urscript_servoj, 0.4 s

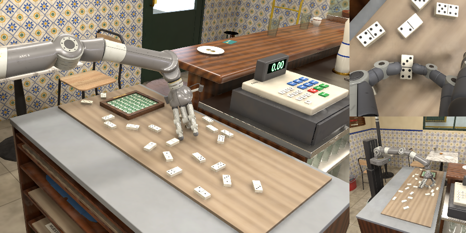R joints -13 82 -47 32 11 66 109, 912 -73 23, 30 -33 -90, -64 -76 7, 19, tips 0 -24 157, 30 117 164, 0 18 159, -30 118 162. Torso joints 827. Base. Camera 80 -1200 738, 49 75 -44, 85 -52 7
servoj([-0.2311, 1.4277, -0.8123, 0.5652, 0.1834, 1.1467, 1.9038])
rq_move(224)
set_thumb([0.000, -0.024, 0.157])
set_index([0.030, 0.117, 0.164])
set_middle([0.000, 0.018, 0.159])
set_ring([-0.030, 0.118, 0.162])
set_torso([0.827])
set_base([0.000, 0.000, 0.0000])

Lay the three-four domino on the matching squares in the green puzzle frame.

servoj([-0.2388, 1.3862, -0.7932, 0.5919, 0.1631, 1.1846, 1.7965])
rq_move(250)
set_thumb([0.000, -0.021, 0.157])
set_index([0.030, 0.106, 0.171])
set_middle([0.000, 0.013, 0.158])
set_ring([-0.030, 0.106, 0.171])
set_base([0.000, 0.000, -0.0001])
